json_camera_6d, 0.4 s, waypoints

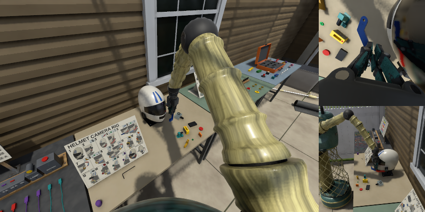R 103 45 1033, 1 76 65, -71 -45 54, 9. Base. Head -15 40. Camera 1684, 0 -77 -64
{"arm": {"position": [0.103, 0.045, 1.033], "rotation": [-0.702, 0.467, -0.537, -0.712, -0.449, 0.540], "gripper": 0.009}, "base": [0.000, 0.000, 0.000], "head": [-0.258, 0.699]}

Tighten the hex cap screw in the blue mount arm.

{"arm": {"position": [0.115, 0.046, 1.030], "rotation": [0.084, 0.651, -0.754, -0.996, 0.057, -0.062], "gripper": 0.022}, "base": [0.000, 0.000, 0.000], "head": [-0.257, 0.699]}
